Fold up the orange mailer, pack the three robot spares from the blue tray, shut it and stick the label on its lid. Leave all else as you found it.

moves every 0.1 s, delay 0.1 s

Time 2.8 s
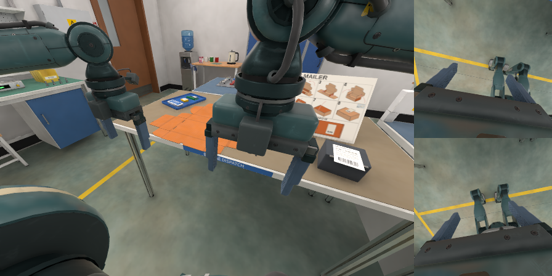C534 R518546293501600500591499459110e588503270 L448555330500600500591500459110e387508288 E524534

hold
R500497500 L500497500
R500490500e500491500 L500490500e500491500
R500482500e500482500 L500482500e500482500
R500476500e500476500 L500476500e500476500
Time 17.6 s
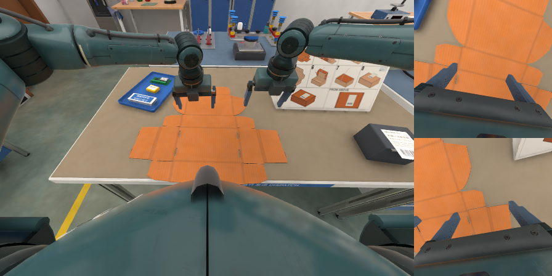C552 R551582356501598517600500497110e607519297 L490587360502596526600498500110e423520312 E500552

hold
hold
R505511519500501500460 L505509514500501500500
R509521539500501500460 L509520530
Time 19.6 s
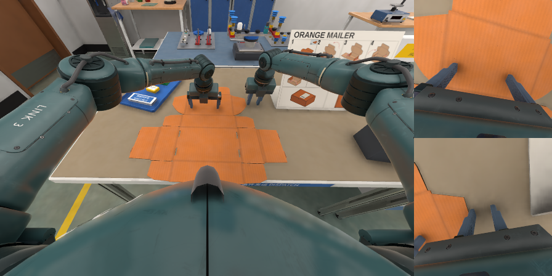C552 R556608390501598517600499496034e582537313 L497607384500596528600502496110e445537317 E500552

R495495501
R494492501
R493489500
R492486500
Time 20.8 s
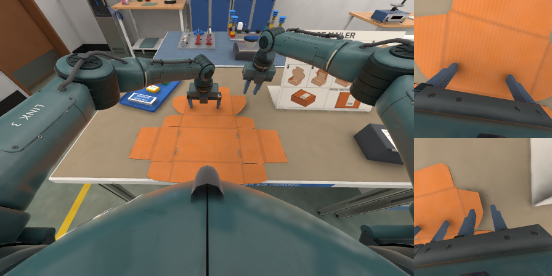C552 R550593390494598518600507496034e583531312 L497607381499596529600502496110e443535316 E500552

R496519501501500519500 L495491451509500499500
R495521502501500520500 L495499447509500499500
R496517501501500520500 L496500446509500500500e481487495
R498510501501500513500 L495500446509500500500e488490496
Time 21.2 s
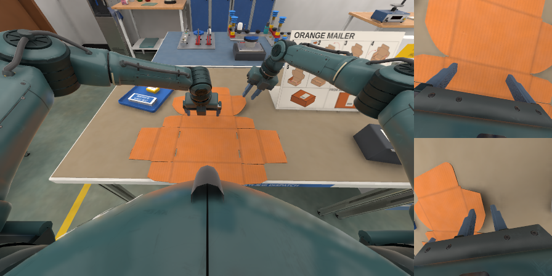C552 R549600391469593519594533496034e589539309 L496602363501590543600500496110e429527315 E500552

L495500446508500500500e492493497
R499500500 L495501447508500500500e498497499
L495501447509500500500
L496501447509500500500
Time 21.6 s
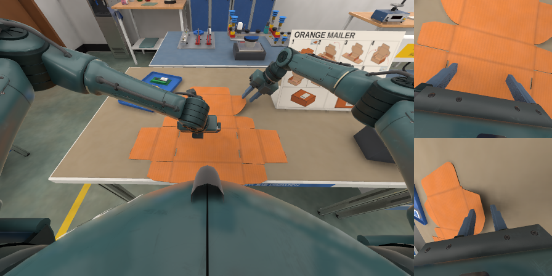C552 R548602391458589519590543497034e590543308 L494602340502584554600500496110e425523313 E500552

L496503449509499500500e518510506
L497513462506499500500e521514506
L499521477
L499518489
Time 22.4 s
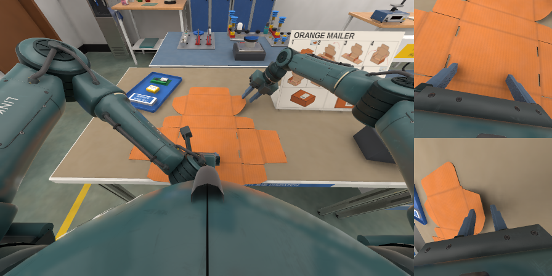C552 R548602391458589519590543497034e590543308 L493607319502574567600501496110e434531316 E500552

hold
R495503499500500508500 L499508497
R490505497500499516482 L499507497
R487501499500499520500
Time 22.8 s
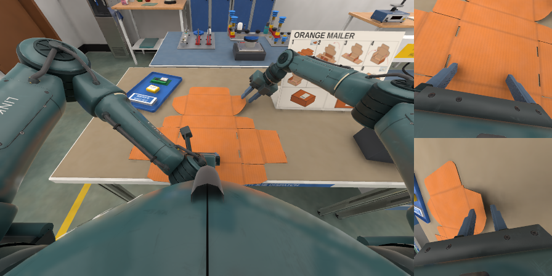C552 R547603390452586519587549497034e591544308 L493606318502574567600501496110e434531316 E500552

R484493502501500521500
R485491503501500520500
R487494502501500518500
R490497499502500513500 L500507499
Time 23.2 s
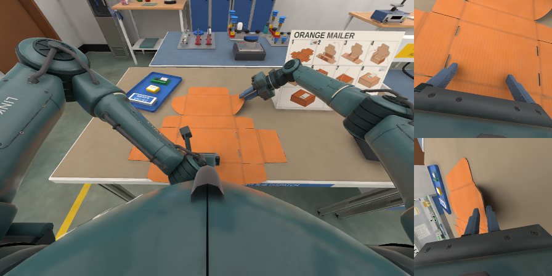C552 R541601391430568520569572498016e591552307 L493606318502575567600501496110e434531316 E500552

R493499496503500508500
hold
R499500499501500501500
hold
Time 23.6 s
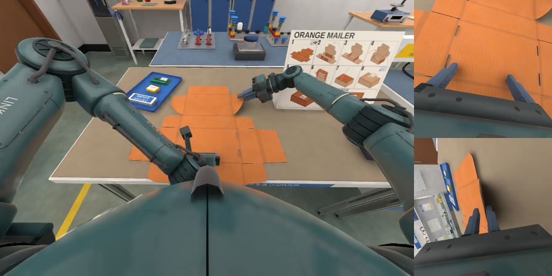C552 R539601389423560522562579500016e592556305 L493606318502575566600501496110e434531316 E500552

R500500500500500500484
hold
hold
hold
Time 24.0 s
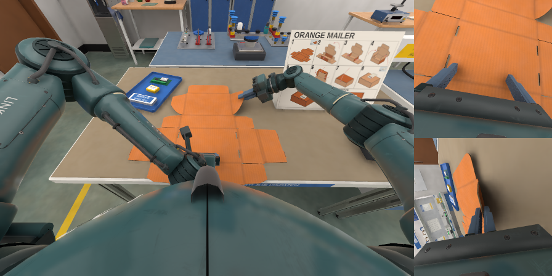C552 R539600389423560522562579500003e593556304 L493606318502575566600501496110e434531316 E500552

hold
hold
R499496499503500502500e507498497
R501488497510500505500
R502482495515500507500
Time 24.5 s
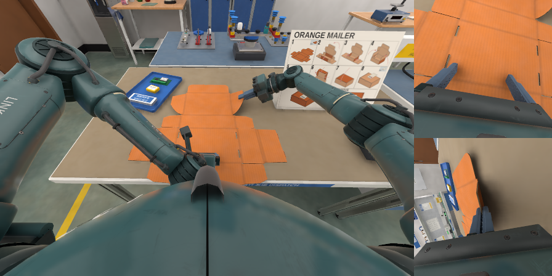C552 R539600389423559522561579503002e594555304 L493606318502575566600501496110e434531316 E500552

R502479493517500508500
R501478492517499508500
R501478491517499508500
R501480490517498508500
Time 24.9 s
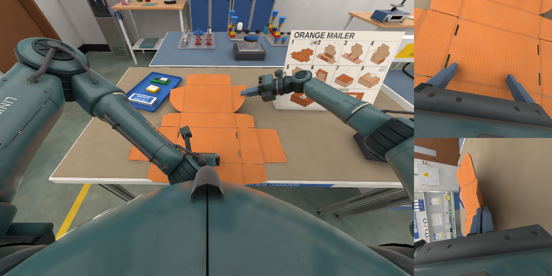C552 R540592386417545533553581523002e604559296 L493606318502575566600501496110e434530316 E500552

R501481489517497508500
R500481488517497508500
R500482486517496508500e508512484
R500483485517495508500e505515485
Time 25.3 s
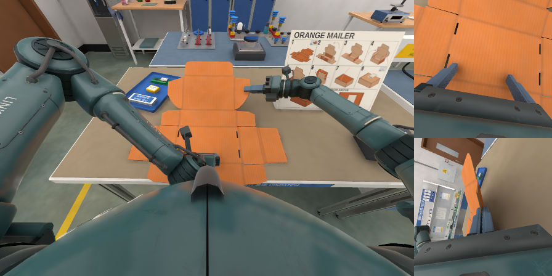C552 R540584382412527539544577546002e609564289 L493606318502575566600501495110e434530316 E500552

R500484484517495507500e500521485
R499485483517494507500e496524486
R499487482517494507500e494523487
R499488481517493506500e494520489
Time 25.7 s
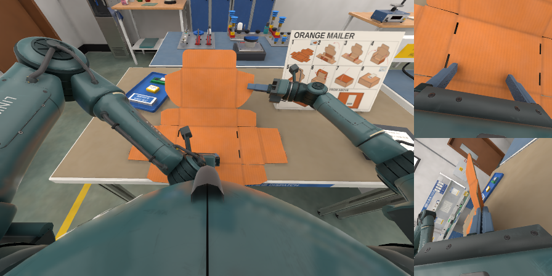C552 R541577376408510537534566567002e610571283 L493606318502575566600501495110e434530316 E500552

R499489480517493506500e491521490
R499490479517492506500e490520492
R499492479517492505500
R499492478517492505500
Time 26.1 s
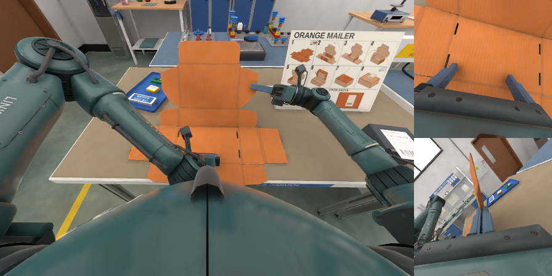C552 R541571368404496529523548585002e607579279 L493606318502575566600501495110e434530316 E500552

R499493478517492504500
R499494478517491503500
R499495478517491503500
R499497478517491502500
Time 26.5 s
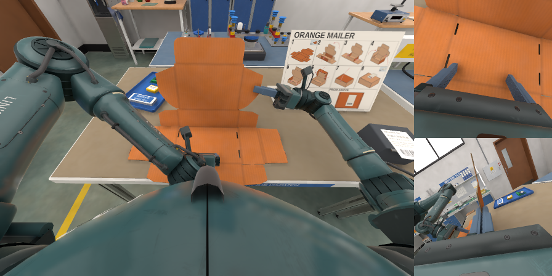C552 R540568359402486516512525596002e605582277 L493606318502575566600501495110e434530316 E500552

R499498477517491502500
R499499477517491501500
R499500477516491500500e499500500
R498502477516491500500e500499500
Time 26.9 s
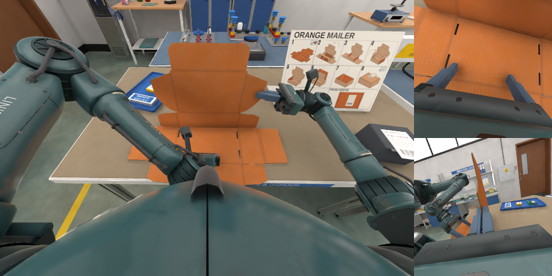C552 R540567350401484500500499600002e604584276 L493606318502575566600501495110e434530316 E500552

R498503477517491499500
R498504477517491499500
R498505478516491498500
R498507478516491497500
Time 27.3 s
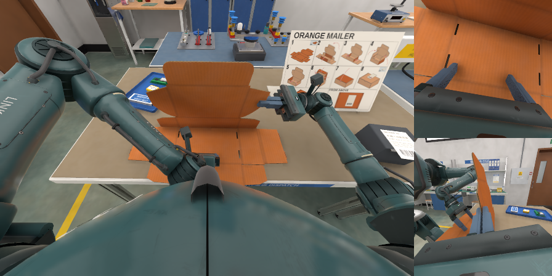C552 R540568340402488485489474596002e604585275 L493607318502575566600501495110e434530316 E500552

R498508478516491497500
R498509478516492496500
R497510478516492496500
R497512479516492495500e506497497
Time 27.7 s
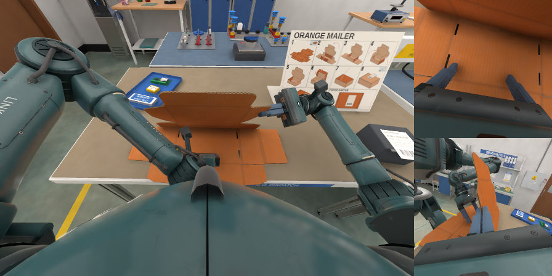C552 R539571331404498473477452585002e605585274 L493607318503575566600501495110e434530316 E500552

R497513480516492494500e510493497
R497510484513494495500e508494497
Re503498499
R498502497
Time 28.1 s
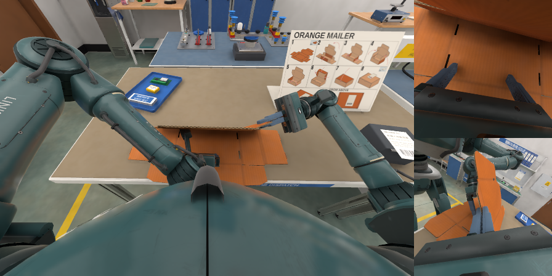C552 R539576324407512466466436569002e608583272 L493606318503575566600501494110e434530316 E500552

R498501499500498500500
hold
hold
R498494508491498500500
R498488517483498501500
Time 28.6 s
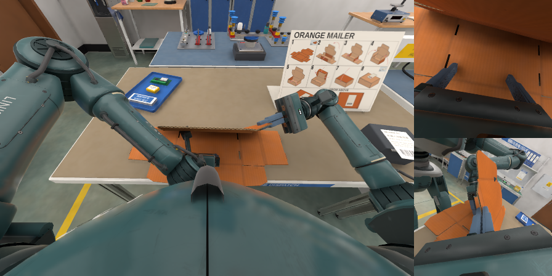C552 R539576324407513465465436568002e609583271 L493606318503575566600501494110e434530316 E500552

R499485523480498501500
R499486525479499502500
R499487526479499502500
R499489527479500502500
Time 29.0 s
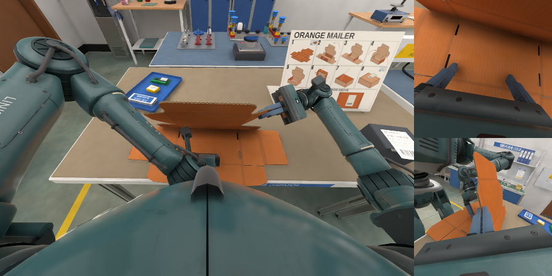C552 R539571332407504462465454582002e604581280 L493606318503575566600501495110e434530316 E500552

R499491527479502502500
R499494526479504503500e491495512
R499496526480506503500
R499497526480507502500
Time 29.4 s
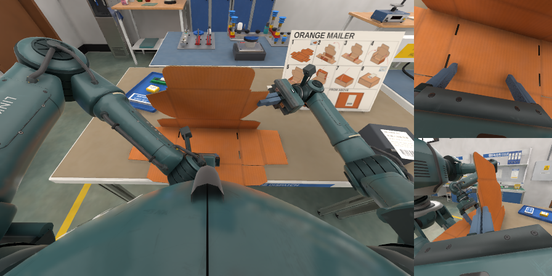C552 R540568342406492466468478592002e599579287 L493606318502575566600501495110e434530316 E500552

R500498526480507502500
R500500527479507501500
R500502527479507501500
R500504526480507500518
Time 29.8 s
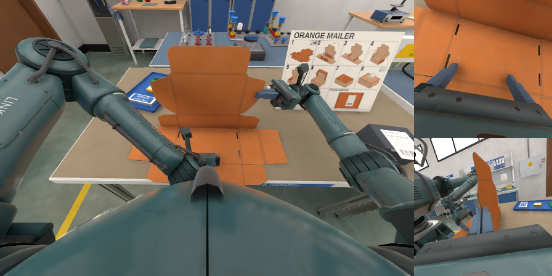C552 R540568353404482479478503597002e597578290 L493606318502575566600501496110e434531316 E500552

R500505524481508499500e493506500
R501505522482510499500e496509496 L500505500
R506506518484512497500 L500495500
R514505514486512496500 L499485501497500500500
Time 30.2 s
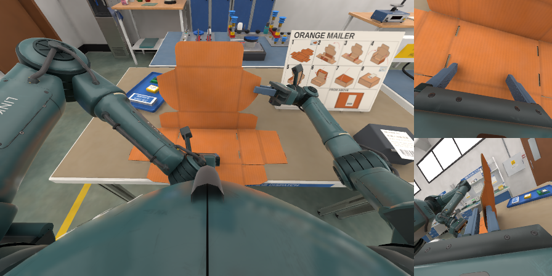C552 R540569362402480495489529595020e594580290 L493607318502575566600501496110e434531316 E500552

R525503508489513495500 L499485508491500500500
R531503503492512494480 L498494514484500500500
R523508503499506490500 L498500518480500500500e472488493
R510515505504499486500 L498501518480500500500e479491493
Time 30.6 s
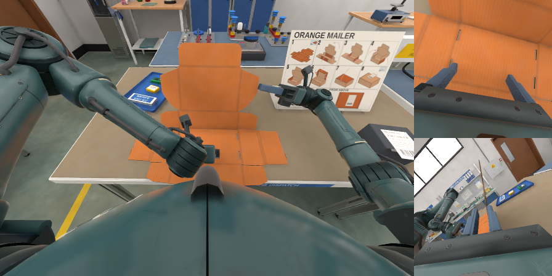C552 R549571366402487516508544589020e603580282 L492602320501583556600501496110e427526314 E500552

R503518507506495484500 L498500518480500500500e484496495
R502519507506495484500 L497501517480500500500e488499496
R501517507507495484500 L498500517480500500500e492501498
R501519506506495484500 L498501517480500500500
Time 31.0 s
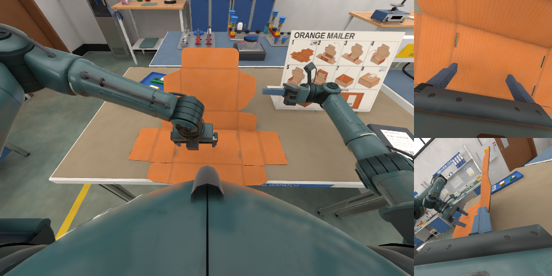C552 R553577368401507512513536592000e603574287 L491603328501596529600500496110e420523312 E500552

R501517505506495484500 L498501518480500500500
R500519503506495484500 L497502517480501501500
R499519503507495484500 L497501517480501501500
R497519501507495484500 L498503516482500501500
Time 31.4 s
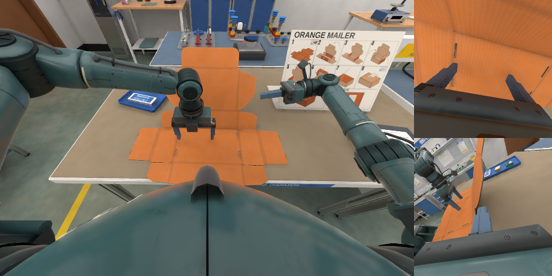C552 R553585370404529506513524596000e602569292 L490603335500600501600500497110e421527313 E500552

R496518500506495484500 L499514511489500500500
R495518499506495483500 L499522504496500500500
R494518498506495483500 L499518500
R493518497506495484500
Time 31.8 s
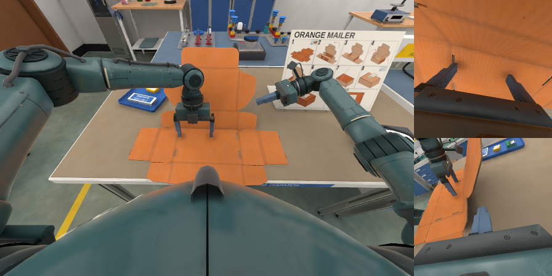C552 R552592370414550502510512599000e601567294 L489608340499598483600500497110e425534314 E500552

R494519498506495484500e503495500 L500507500
R494517498506495485500
R497511499504497491500
hold
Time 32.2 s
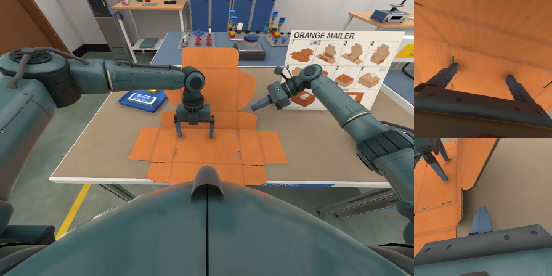C552 R549600369427569502504502600000e602565295 L489608340499599483600501497110e426534315 E500552

hold
hold
R499501483501502498500 L500507500
R498502465502503496500 L500508500
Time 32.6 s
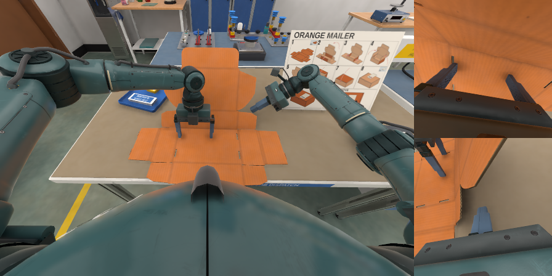C552 R549601369429570502503500600000e602566295 L489608340498599483600501497110e426534315 E500552

R497502456503504496500
R495502459504504496500
R492503467506505492500
R490503477508507488500
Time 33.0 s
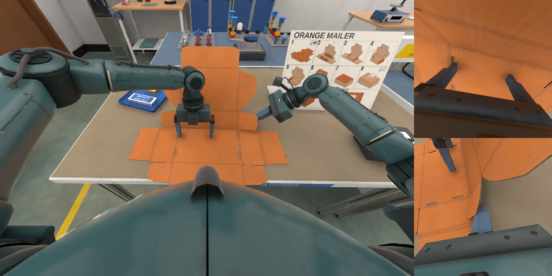C552 R548601353434574510509495600000e614568280 L489608340499599483600501497110e426534315 E500552

R489502483510507487500
R486503484510507487500
R479504485509506487500
R472504487507505488500
